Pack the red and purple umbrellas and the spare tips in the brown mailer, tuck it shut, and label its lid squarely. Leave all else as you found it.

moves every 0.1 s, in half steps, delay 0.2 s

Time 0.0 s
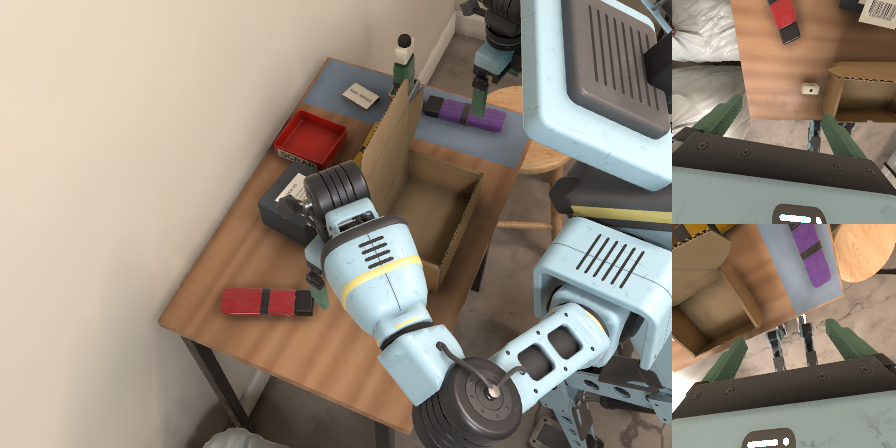C557 R553739475499600500562501579110e610698527 L487741386500600501561499579110e522698318

hold
B500499506
B501496520
B503492537
B504489551
B504488558
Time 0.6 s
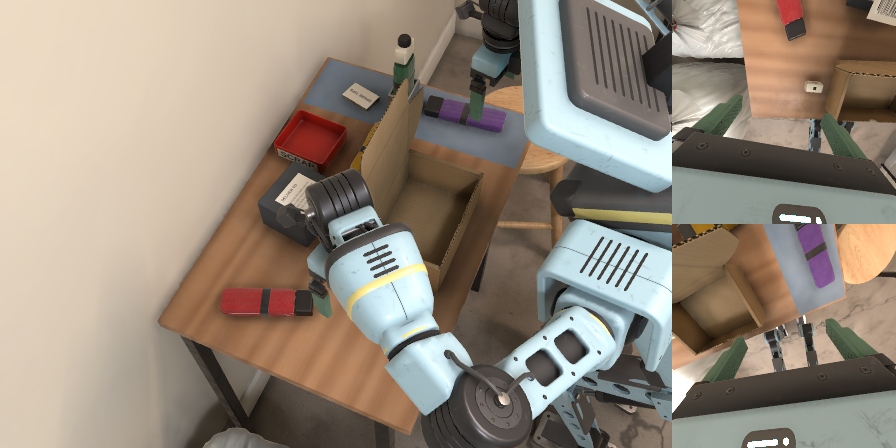C557 R551739473499600500558501581110e607698527 L488741381500600501558499581110e525698316

B504488557
B503490548
B502493534
B501497516
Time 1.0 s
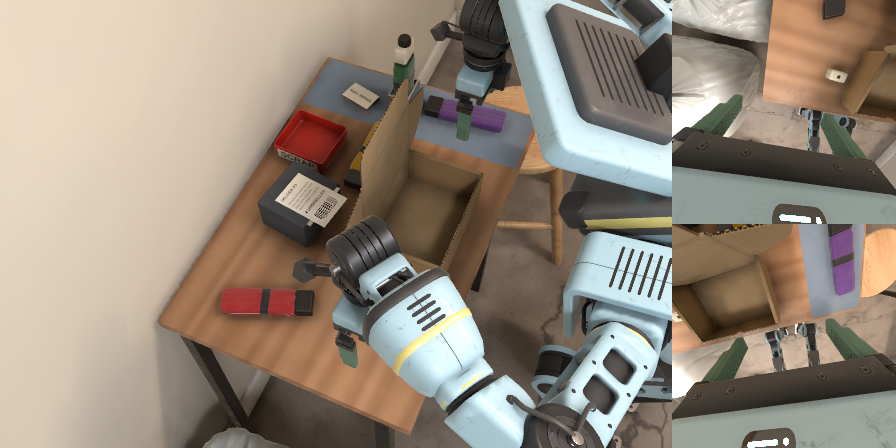C557 R542739463499600500544500590110e589698525 L495741362500600501544499590110e542698304

hold
hold
hold
hold
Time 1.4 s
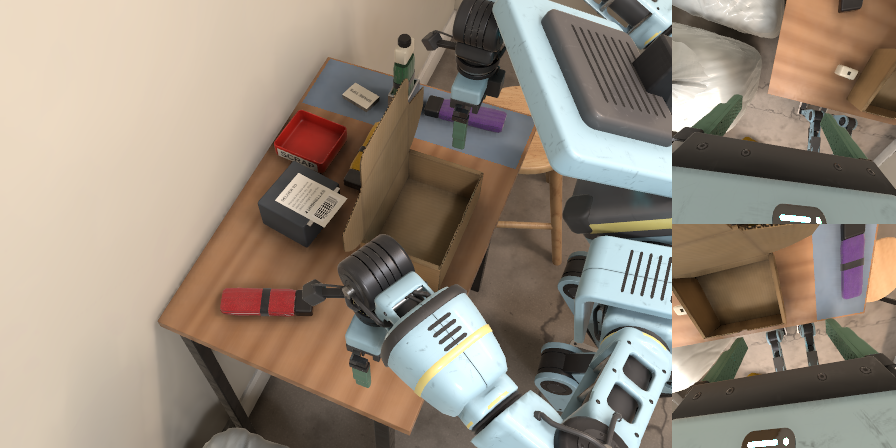C557 R540739460499600500540500592110e582698524 L498741357500600501540499592110e550698300

R506520528500500500465 L474516522500496503465
R512540559500498500500 L449532546501490504500
R514552579 L434540562502488506500
R517554582 L426542565502486509500
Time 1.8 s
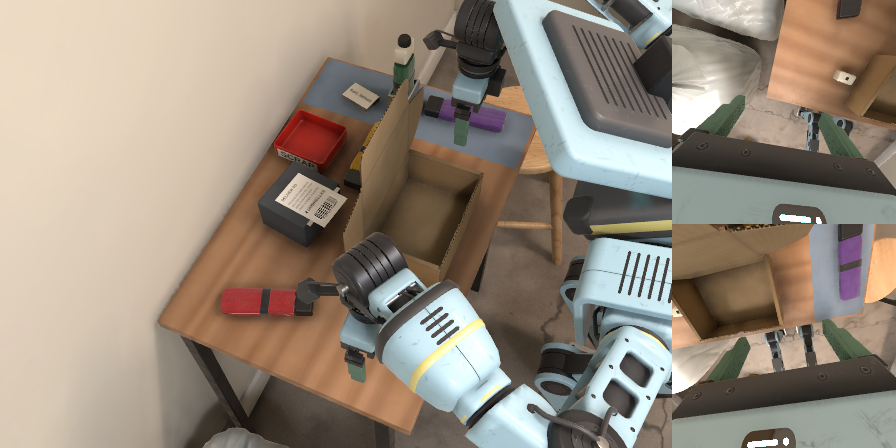C557 R541742464499600500540500592095e583699526 L494744360499600501538500593096e548697302

R517556582e550534560 L425544564502486509500
R517556582500498500500 L426544565502486509500
R516556581 L426546565503486510500
R516558581500498497500 L425548566503486510500
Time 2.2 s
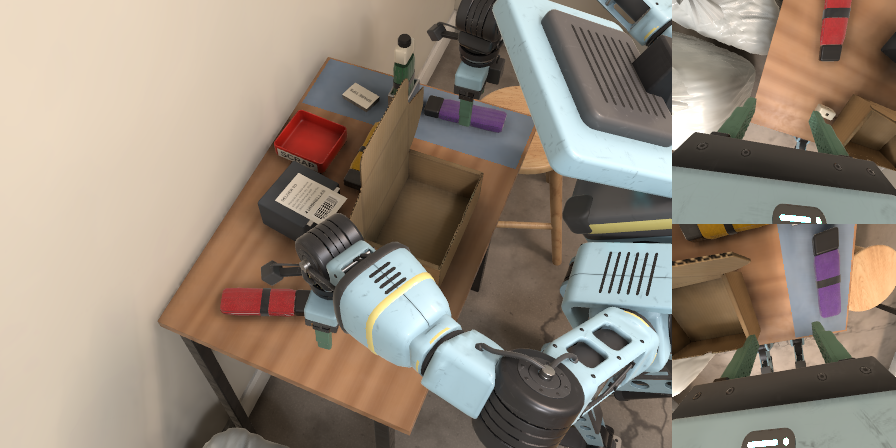C557 R544754482499600500539501592075e592708540 L479753373494600501528501596075e538691316

R516554581500498497500 L426546565503484510500e447520572
R515550574500498500500 L426546565504484509500e442544566
R512546559500498500500 L427544562504484509500e443562558
R508540541 L433540558502484509500e452562556
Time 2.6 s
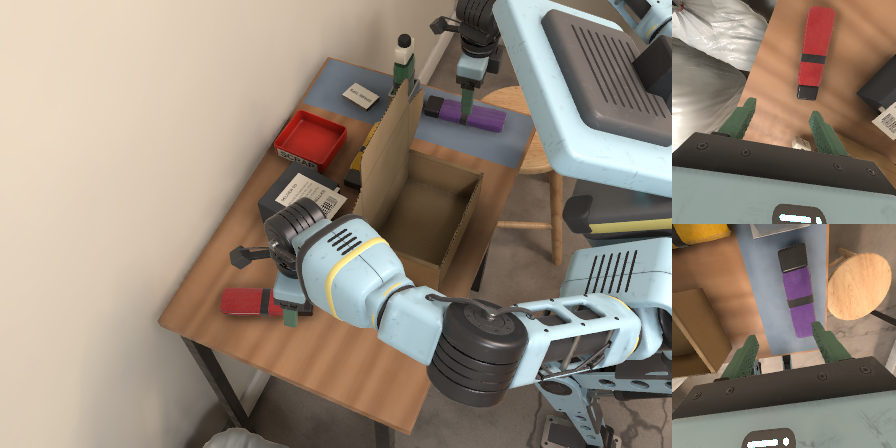C557 R547765498500600500538500593075e603717551 L465762386488599501518501598075e526692333

R504522522 L445538546502484509500e462556549
L460536533502486509500e473552530
R500500500 L478522517502492506500
hold
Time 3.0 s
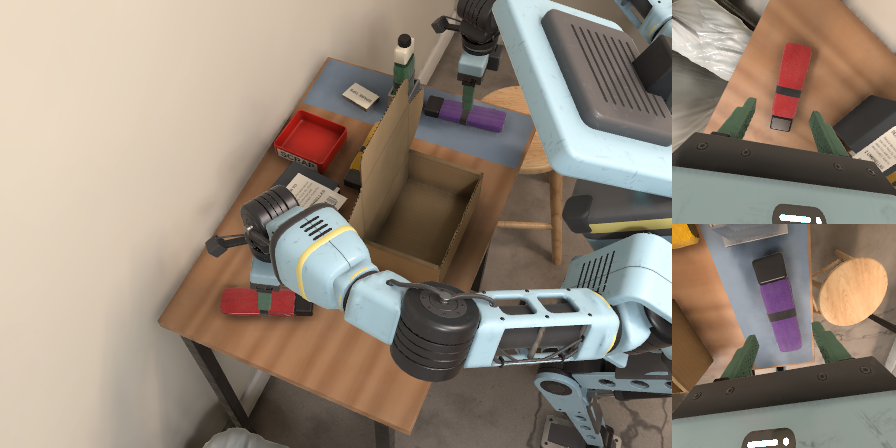C557 R549773508500600499537500593075e610722555 L450771398482598501507501600075e515705345

hold
hold
R497530500500498500500 L503530500500502500500
R493558500 L506560501500506500500
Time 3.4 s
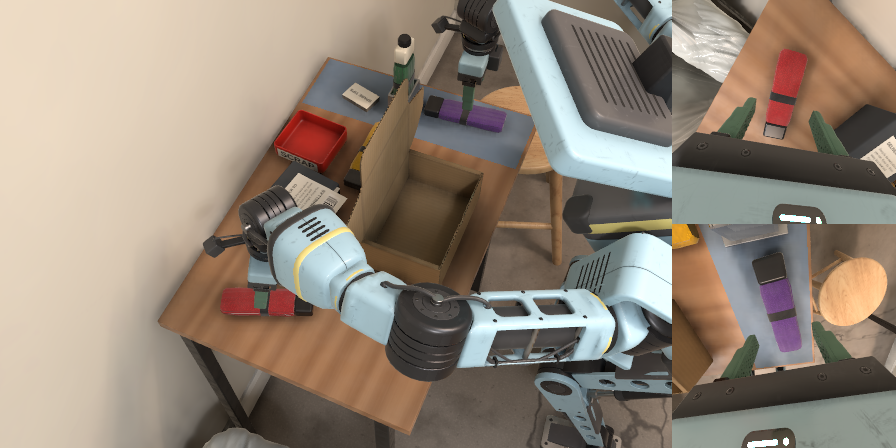C557 R549773508500600500537500593075e610722555 L448773401480598501504500600075e514708347

R494568499 L504572502
R497560500e494520499 L501564502501502502500
R500548500 L501550502
R500536500 L500536500
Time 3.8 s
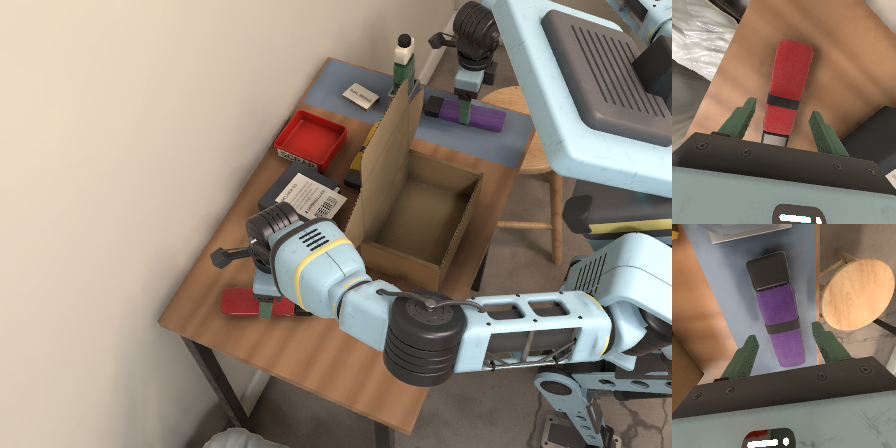C557 R548785508500600500536500593075e609727555 L449785401480598501506500600075e513712347

R500520500 L500520500
hold
hold
R502500499500500500460 L502500499500500500460
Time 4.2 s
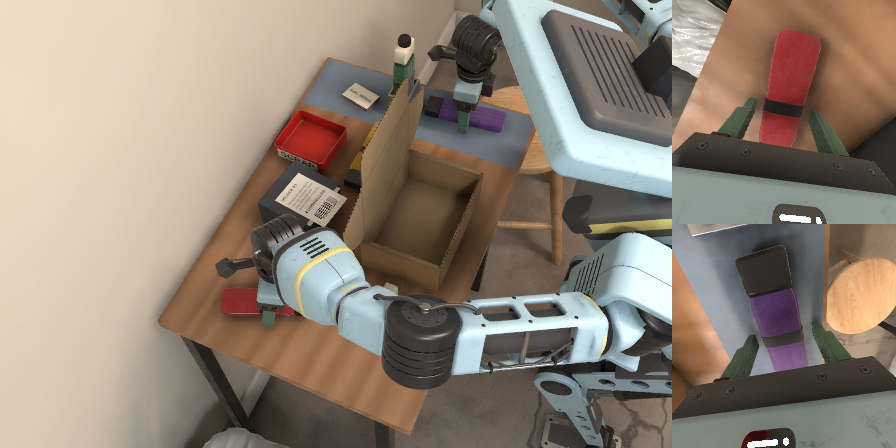C557 R548792508500600500536500593075e609730555 L449792401479598502507500600075e512716347

R500500500500500500460 L500500500500500500460
R500500500500500500460 L500500500500500500460
R500500500500500500460 L500500500499500498460
R500500500500500500490 L500500500499500498490
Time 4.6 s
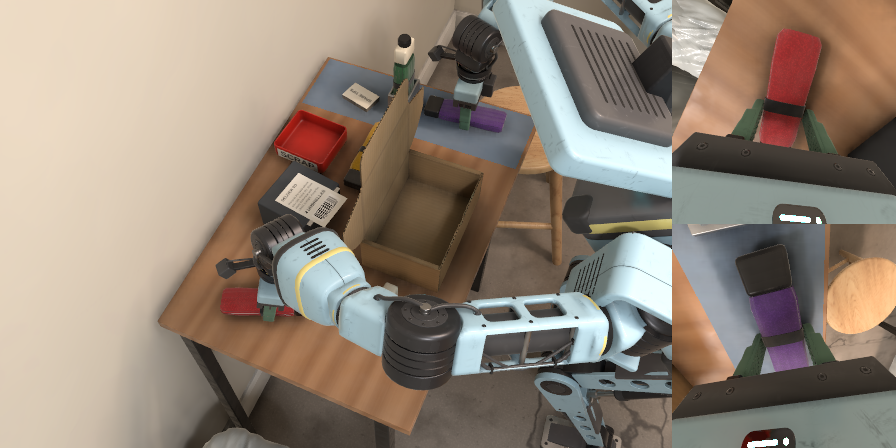C557 R548792508500600500536500593052e609730555 L449792401479598502507500600052e512716347

R500500500500500500490 L500500500500500500490
R500500500500500500490 L500502500500500500490
hold
hold
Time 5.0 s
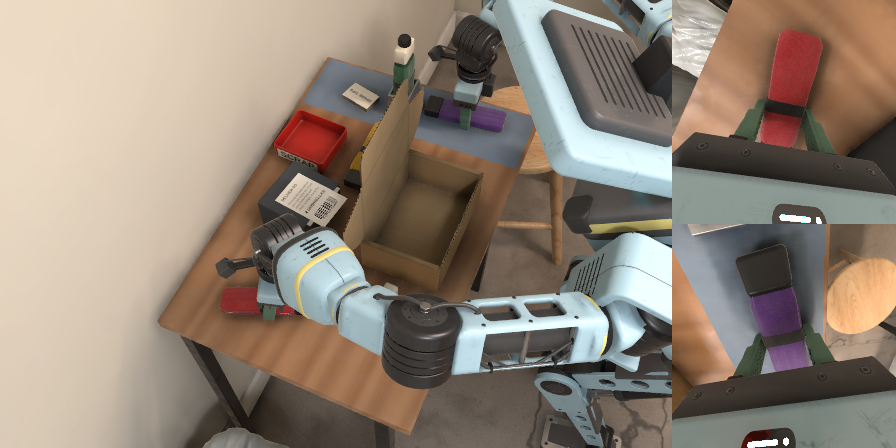C557 R548792508500600500536500593052e609730555 L449792401479598501507500600051e512716347

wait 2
R499464498500504500500
R497430492500510500500
R490424473500526500500
R484436449502544499500e460460477
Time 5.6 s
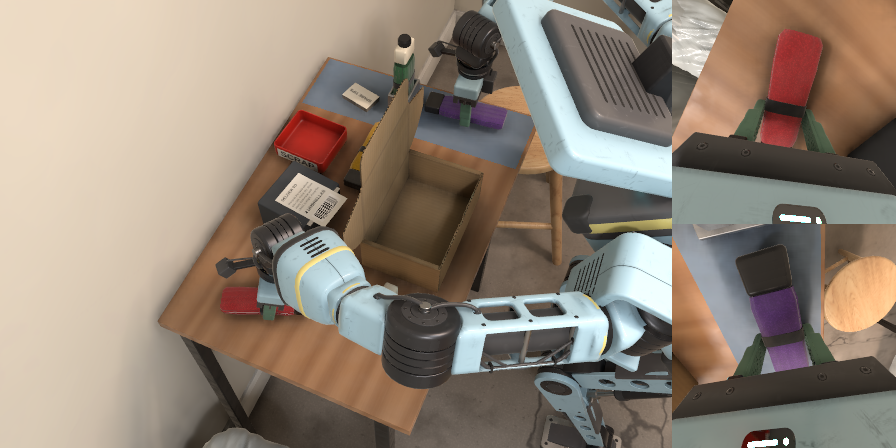C557 R548786508500600500538500592052e609729555 L449792401479598501506500600051e512716347

R480444430503552500500e446458465
R477450420501554502500e442460459
R475456414500556500500e436466451
R474462409500556500500e434464442
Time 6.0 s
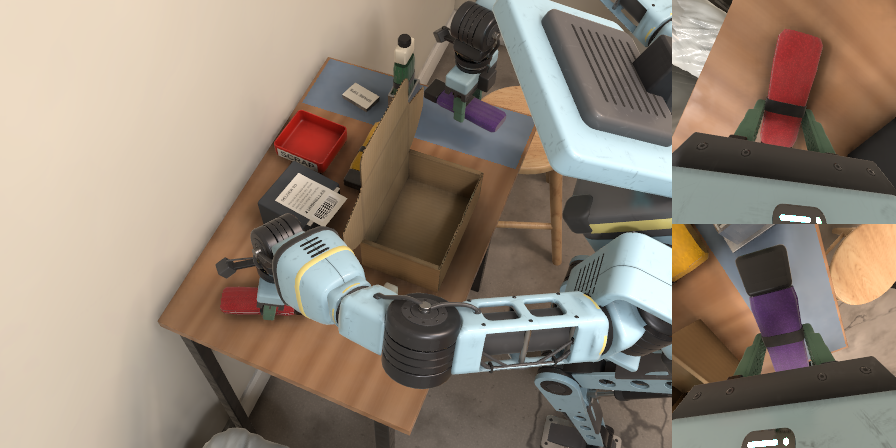C557 R545773495500600501566500575052e601720550 L449792401479598501507500600051e512716347

R471468404500556500500e436468438
R468474404500556500500e438468431
R464482402500558500500
R459488403501556502500
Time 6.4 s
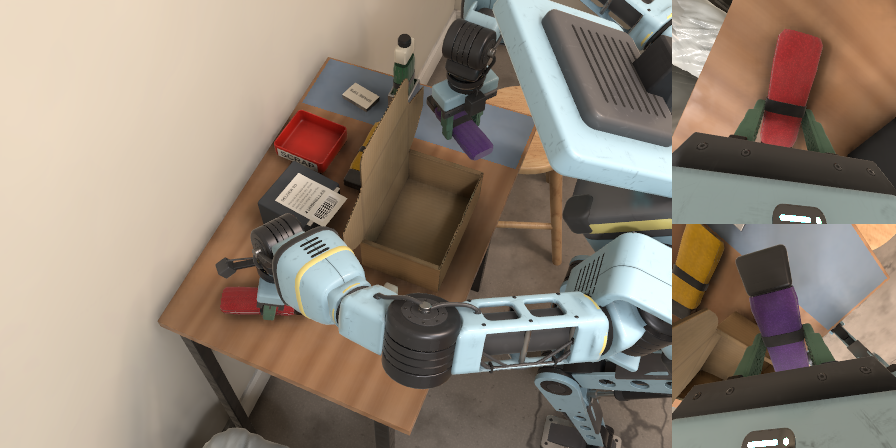C557 R539765475501600500591499541052e587713538 L449792401479598501507500600051e512716347

R454494402500556503500
R451498404500556503500
R449504408500554500500e456490405
R448506414500552500500
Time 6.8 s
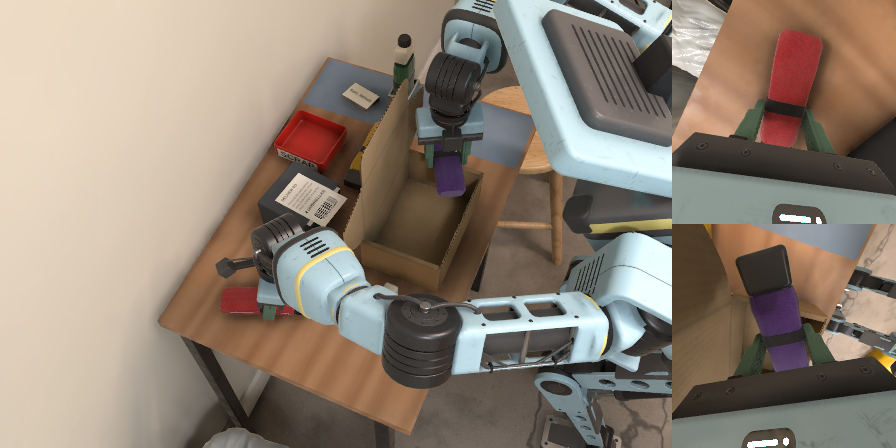C557 R529763453500600500600500499052e574708520 L449792401479598501507500600051e512716347

R455506426500546503500
R467506442500536503500
R482504469501520502500
hold
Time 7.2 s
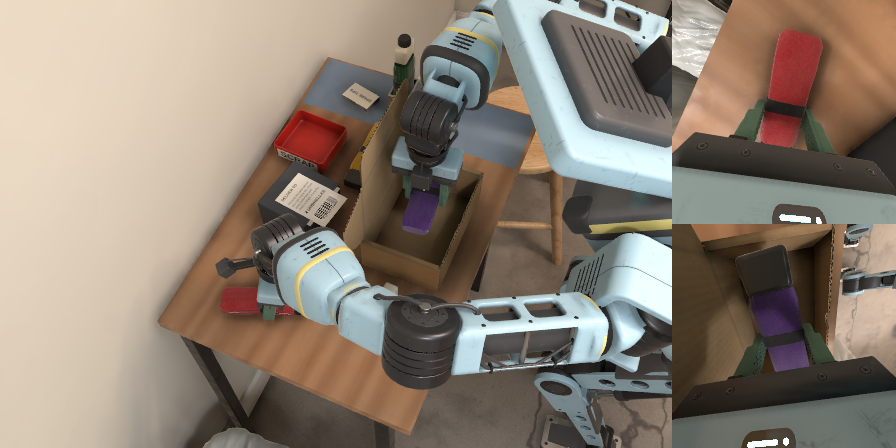C557 R520764435500600500593500463052e565707499 L449792401479598501507500600051e512716347

R498498501
hold
R500504503
R502528509
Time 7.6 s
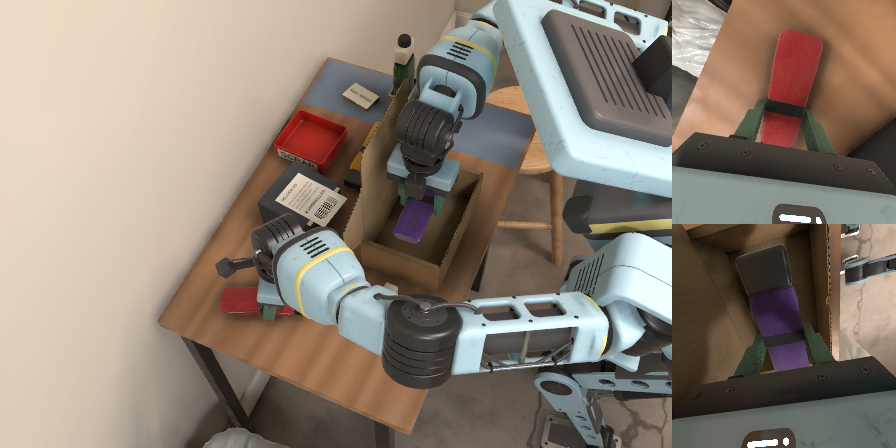C557 R518764433500600501591500458052e564708494 L449792401479598501507500600051e512716347

R505554516
R506570521
R506576521
R504568512
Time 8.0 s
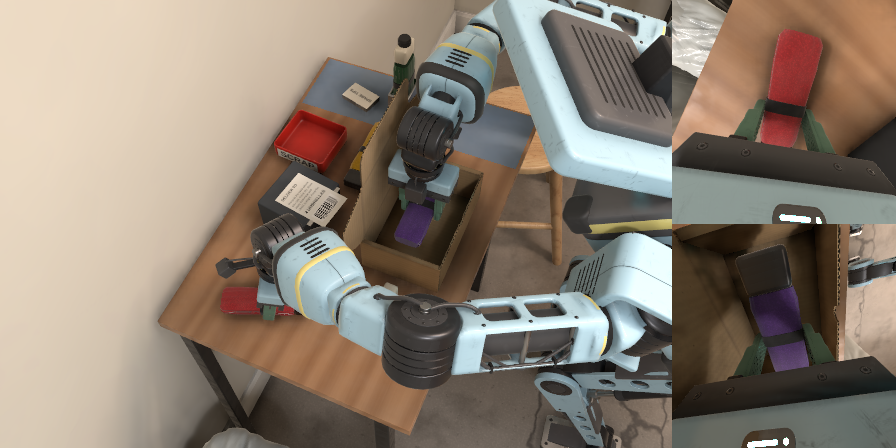C557 R518771435500600501591500458052e564710497 L449792401479598501507500600051e512716347

R502556503
R500544500
R500532500498500501516
R498516501
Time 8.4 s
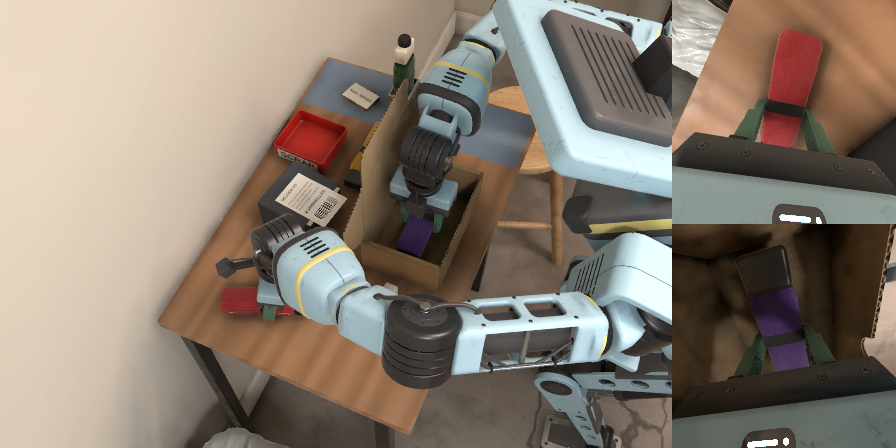C557 R519787438500600501591500458052e563718500 L449792401479598501507500600051e512716347

hold
hold
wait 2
R506466511 L502468499500502500500
R511432522500500500523e517454522 L506438495500506500500
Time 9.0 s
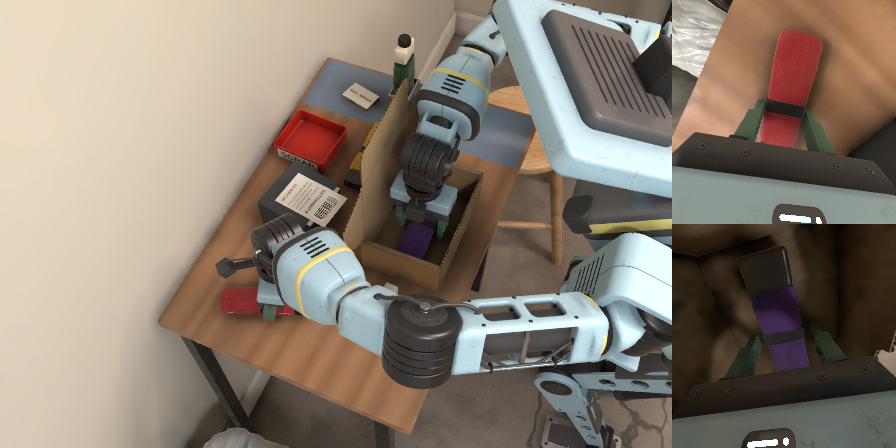C557 R519790438499600500591501458068e562720500 L449792401479598501507500600051e512716347

R522414533 L525436484500520500500
R531416542 L548458467500536500500
R540424553499500498500 L566470455500546500500
R548436564497500500500 L584474452500552500500
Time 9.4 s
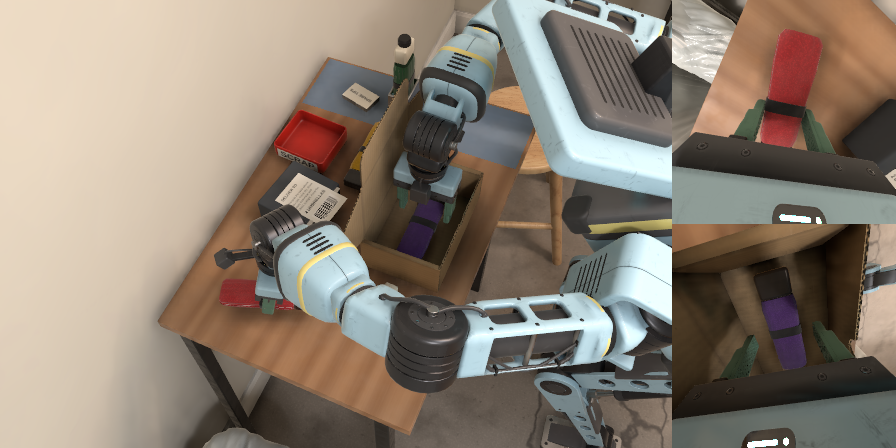C557 R522778442499600500591501458084e565713505 L451783399479598503514500599051e514711343

R552450576496502501500 L593474457499554498500
R551462582496502501500 L595474463499556498500
R546472588496500501500e567490582 L598476474499556498500e543518428
R541482592496500501500e574498582 L599476485500556497500
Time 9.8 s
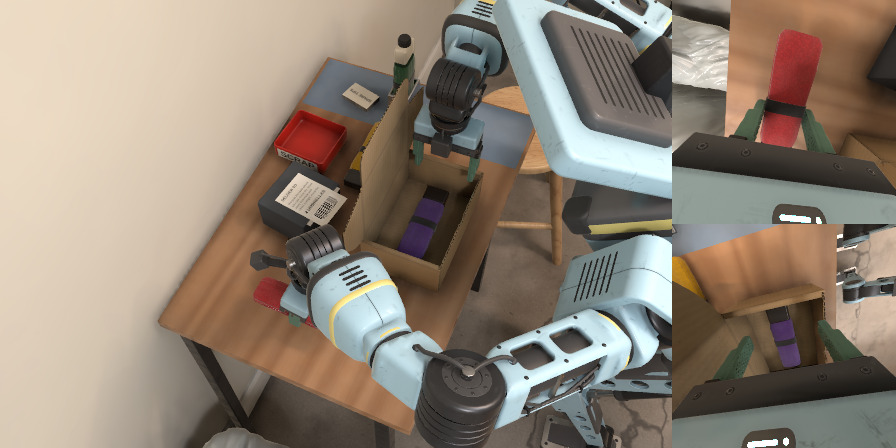C557 R531764456498600498590501457091e576705521 L469777390481598510549500587051e523709322

R537488595496502501500e575508576 L597472499500556497500
R531492597494502502500e577514570 L596470515499556498500
R520494600494502502500 L590468537500556500500
R514498602494500502500 L585470556500554500500
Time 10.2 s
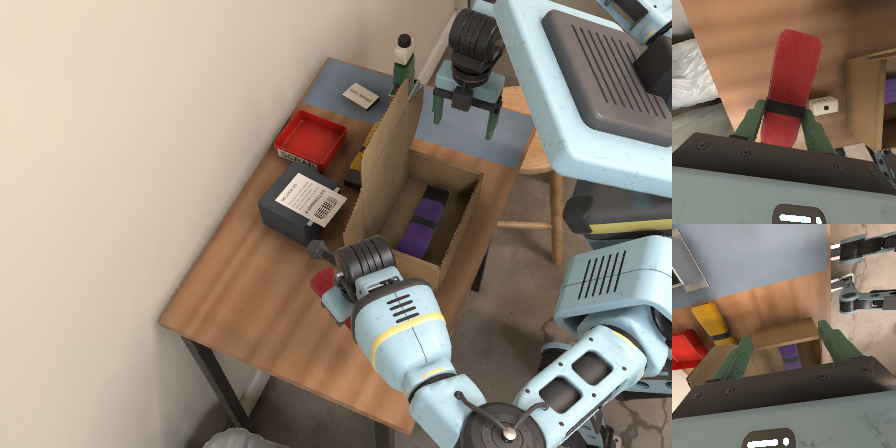C557 R541759475497600494590501457091e591705538 L490771386488598517581500559051e532713308

R504502602492502503500 L574474575499554498500
R497504602492502503500 L562478589499554498500
R489506601494502505500 L549486598502552499500e458466581
R477506600492502506500 L537492602502550499500e455474594
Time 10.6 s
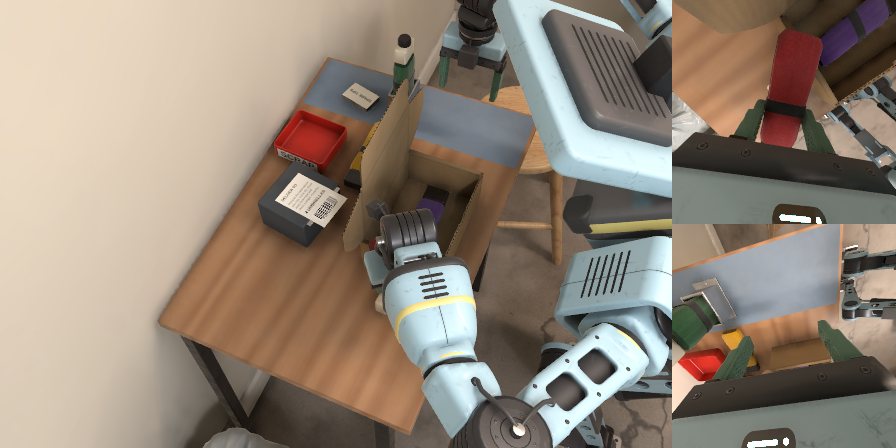C557 R544758498494599489590500456091e608711551 L508765397495598520598501521051e531708312

R467508595491502504500 L525500604502550499500e457480600
R456510591491502504500 L517506600502548499500e463488598
R445514584491502504500 L514512582500542500500e471500584
R434512575490502507500 L510510563500536500500e479504566
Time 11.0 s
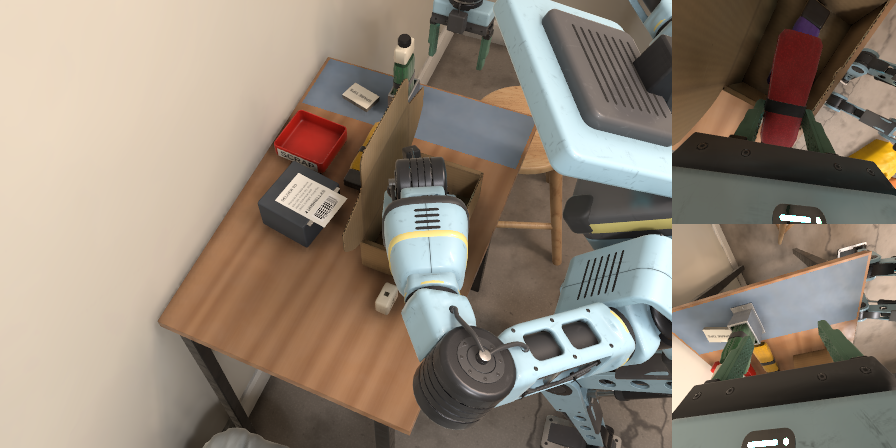C557 R539759520490598482589500455091e616717556 L517763419503598520598500482051e521701332

R421514562489504508500 L504506535502520499500
R409516549489504508500
R400522527489502508500e420512460
R398526507487504510500
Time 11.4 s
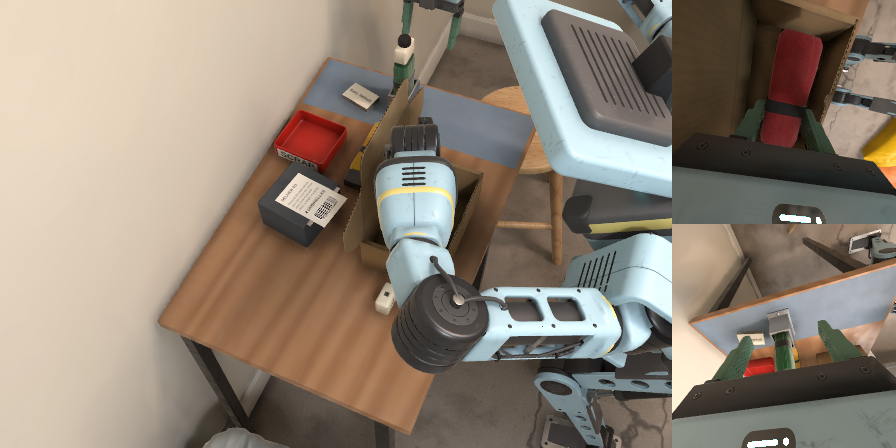C557 R528762535487596475588500453091e609721554 L519765432509598518591500458051e517701346

R403532488484504509500
R413538470481504512500
R434540462481504512500
R458536464484504509500
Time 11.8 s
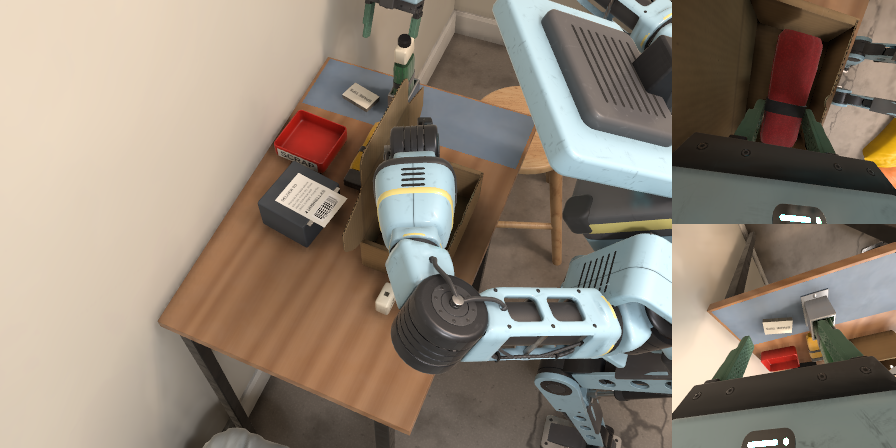C557 R505768540480591464587500451091e591725544 L519765433509598519591500458051e517701346

R480522477490504507500
R493508490
R499500498
hold
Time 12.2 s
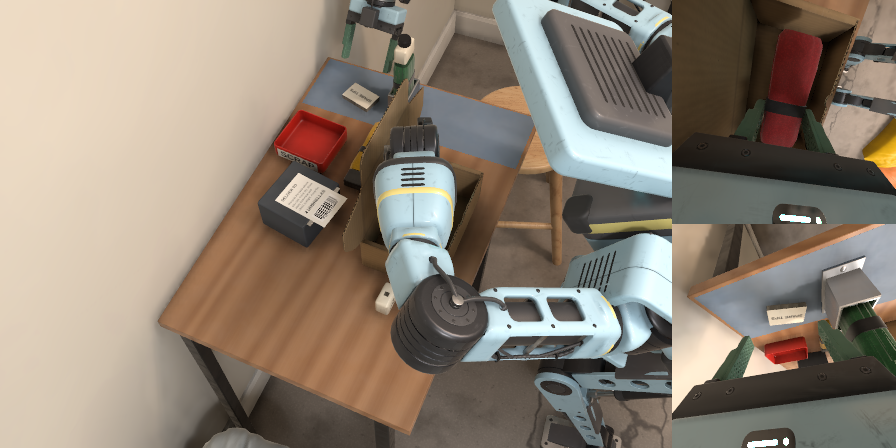C557 R495775533473585454586500449091e584732539 L519765433509598519591500458051e517701346

R500504497 L500504503
R496524485 L506530518
R491546472 L512560529
R488556467500502500500 L510572527e481534532
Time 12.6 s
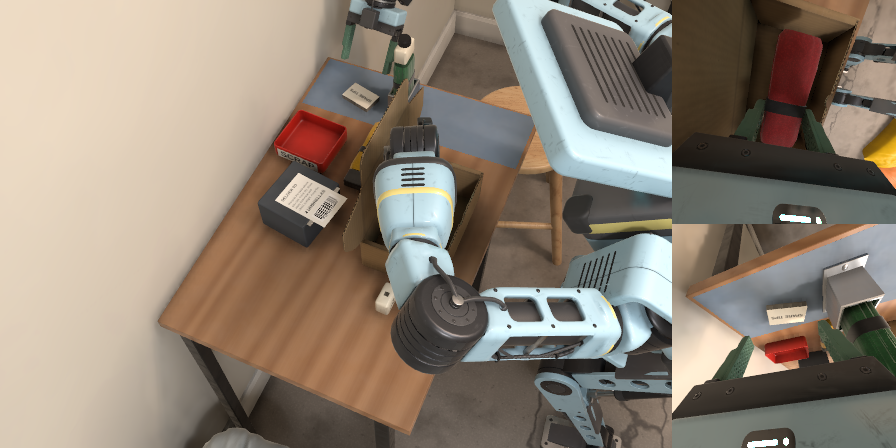C557 R495776533473585454586500449091e584732539 L519766433509598519591500458051e517701346

R486552471 L506568518e478552521
R488540477 L503554508e484546512
R491528484 L501540502
R497516492 L500520500
